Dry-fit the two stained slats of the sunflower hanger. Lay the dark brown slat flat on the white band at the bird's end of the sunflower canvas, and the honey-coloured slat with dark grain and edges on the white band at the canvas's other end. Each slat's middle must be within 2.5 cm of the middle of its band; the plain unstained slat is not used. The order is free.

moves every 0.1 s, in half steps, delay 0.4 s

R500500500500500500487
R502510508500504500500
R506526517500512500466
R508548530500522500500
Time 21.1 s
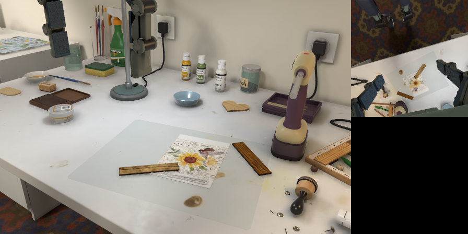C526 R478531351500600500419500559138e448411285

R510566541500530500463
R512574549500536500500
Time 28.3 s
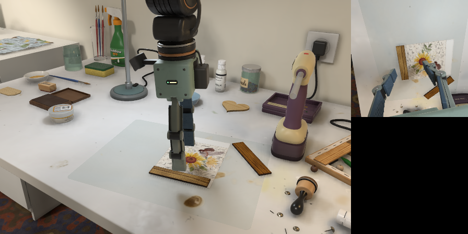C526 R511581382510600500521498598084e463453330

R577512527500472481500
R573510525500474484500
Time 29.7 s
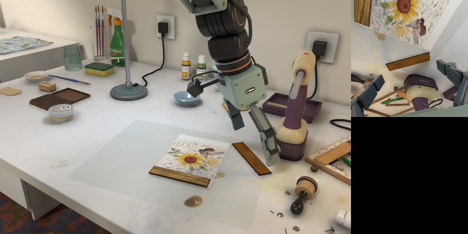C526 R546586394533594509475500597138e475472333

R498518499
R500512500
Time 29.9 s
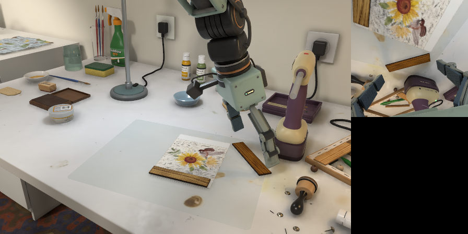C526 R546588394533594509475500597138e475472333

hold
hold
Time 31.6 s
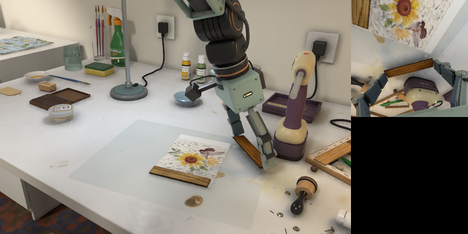C526 R545587394533594509474500597125e474472333

hold
hold
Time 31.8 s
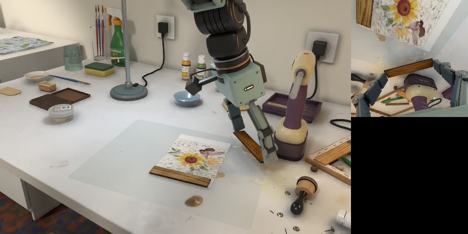C526 R545585394533594509474500597125e474470333

R487500511500486500500
R472500520500472500500
R465498528500464500500
R464496529500462500500
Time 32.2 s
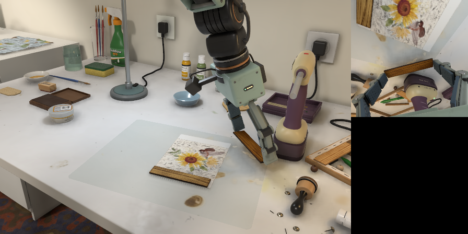C526 R545585394533594509474500597125e474470333

R464498529500462500500
R462498528502462501500
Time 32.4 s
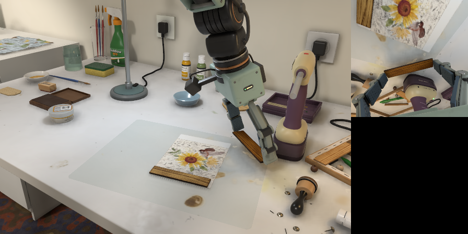C526 R544585395533594510470500596125e474470332

R465498528502462501500
R463498527500462500500
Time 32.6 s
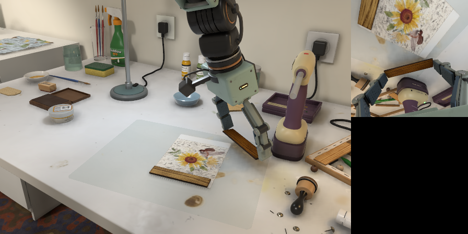C526 R540585398531594514458500591125e474468332

R462502528500462500500
R464506529500462500500
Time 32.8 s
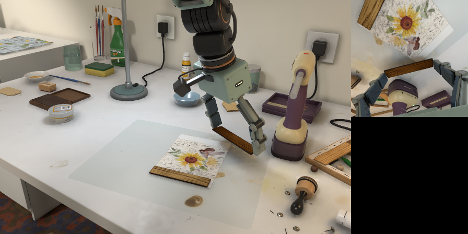C526 R536585401529594518445500584125e474467331

R466514526499462502500
R470522522501464503500
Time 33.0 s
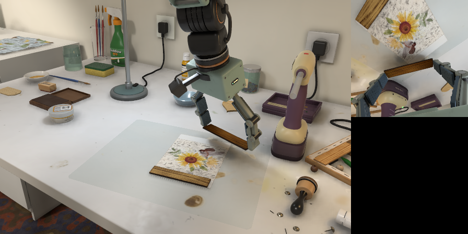C526 R533585404526594523434500575125e476465330

R482530515502470501500
R491532507502480501500
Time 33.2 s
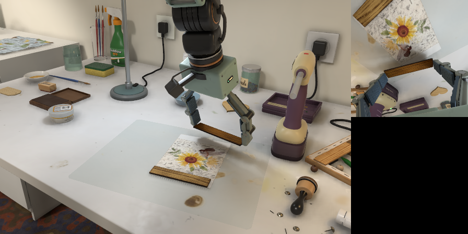C526 R528585407523594526424500565125e477465329

R495522504500490500500
R499510502501496498513
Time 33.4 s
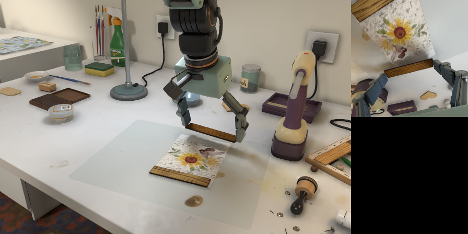C526 R525586410518594528415500553125e479467328

hold
hold
